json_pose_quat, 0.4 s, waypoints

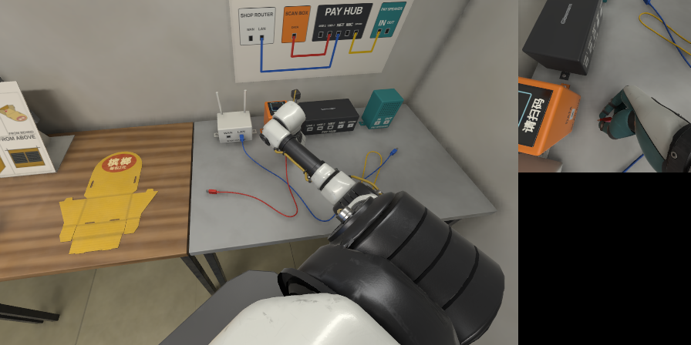R 442 -548 36, 61 4 -79, -60 -63 -49, 0, tips 10 37 124, 17 54 126, 7 45 65, -10 43 58, -21 41 52. Base. Head -43 52. Camera 54 -57 662, 44 -42 -79, -68 -74 1
{"arm": {"position": [0.442, -0.548, 0.036], "rotation": [0.155, -0.857, 0.401, -0.283], "gripper": 0.000, "thumb": [0.010, 0.037, 0.124], "index": [0.017, 0.054, 0.126], "middle": [0.007, 0.045, 0.065], "ring": [-0.010, 0.043, 0.058], "little": [-0.021, 0.041, 0.052]}, "base": [0.000, 0.000, 0.000], "head": [-0.745, 0.901]}

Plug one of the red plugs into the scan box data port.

{"arm": {"position": [0.432, -0.535, 0.032], "rotation": [-0.026, -0.911, 0.313, -0.267], "thumb": [0.013, 0.047, 0.121], "index": [0.018, 0.045, 0.122], "middle": [0.006, 0.045, 0.064], "ring": [-0.010, 0.043, 0.056], "little": [-0.021, 0.042, 0.051]}}
